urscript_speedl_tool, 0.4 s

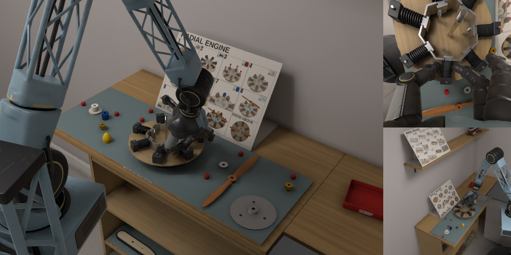R -20 862 1093, -13 94 32, 74 -13 66, 25, tips 0 -26 176, 30 94 176, 0 23 178, -30 95 176. Base. Camera 1844, 1 59 81, 100 -1 0

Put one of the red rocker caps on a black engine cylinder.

speedl(in_tool([0.022, 0.007, -0.054, 0.18, -0.40, -0.03]), a=5)
rq_move(200)
set_thumb([0.000, -0.001, 0.000])
set_index([0.000, 0.044, -0.023])
set_middle([0.000, 0.005, -0.001])
set_ring([0.000, 0.049, -0.029])
set_base([0.000, 0.000, 0.000])
